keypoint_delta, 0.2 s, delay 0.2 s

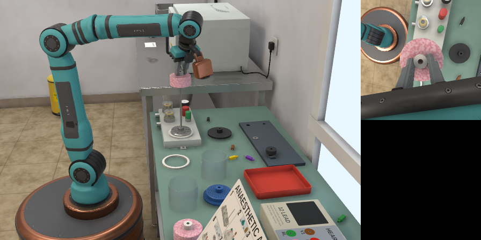R -4 528 1651, -18 93 33, 88 0 48, 26. Base. Camera 849, 0 41 91, 100 1 0

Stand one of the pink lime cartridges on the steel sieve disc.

R500580500504501503496501498 B500500500
